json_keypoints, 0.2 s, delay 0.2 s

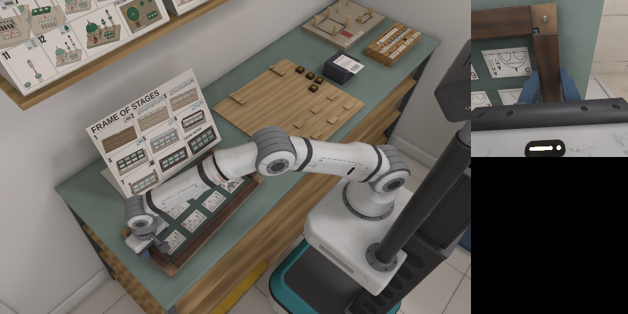R 435 592 45, 0 0 -100, -8 100 0, 31. Base. Camera -80 797 1129, 42 -46 -78, -72 -69 2
{"arm": {"points": [434.6, 591.6, 165.1, 437.1, 566.6, 45.0, 433.0, 617.7, 45.2]}, "base": [0.0, 0.0, 0.000]}

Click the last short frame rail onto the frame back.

{"arm": {"points": [436.4, 591.7, 158.4, 438.4, 572.7, 38.3, 435.3, 611.8, 38.5]}, "base": [-0.1, 0.0, 0.000]}
